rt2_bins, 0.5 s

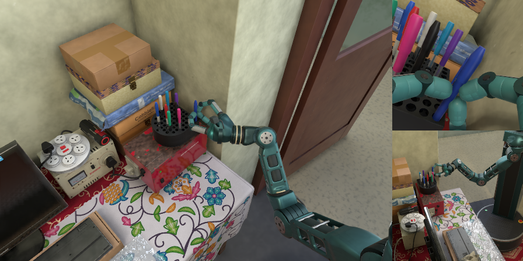R 463 -538 248, 72 -70 2, -70 -72 -2, 8, tips 0 -15 135, 9 5 134, -10 6 134. Camera 457 119 901, 0 -66 -75, -100 0 0

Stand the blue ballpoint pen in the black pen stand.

0 128 128 128 128 128 128 213 128 123 130 135 132 130 121 132 131
